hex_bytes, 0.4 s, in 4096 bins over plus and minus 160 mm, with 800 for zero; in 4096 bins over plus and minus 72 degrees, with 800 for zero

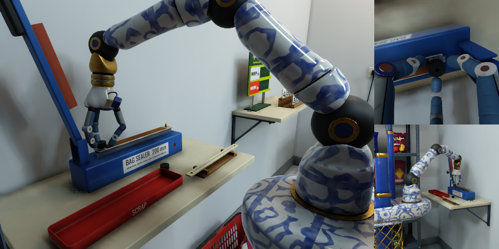R -238 232 631, -10 99 -13, -98 -12 -16, 37, tips 0 -27 146, 23 13 146, -23 13 147. Base. Camera 1194, 0 29 96, 100 1 0

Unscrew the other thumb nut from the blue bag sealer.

8008017FC7FD802C91BD2800800800800800800800800800800800800
